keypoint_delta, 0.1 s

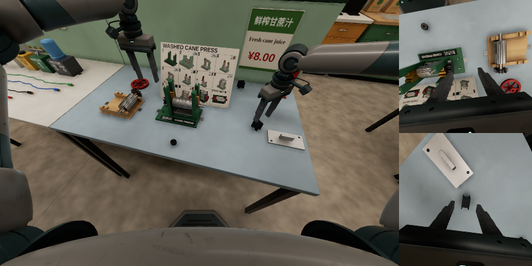R 296 452 442, 0 100 0, -89 0 -45, 63. L -236 333 572, 1 100 0, -97 1 26, 71. Base. Head 0 52. Camera 1378, 0 80 61, 100 0 0

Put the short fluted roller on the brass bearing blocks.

R500500500 L437524511494499500503501499 B500500500
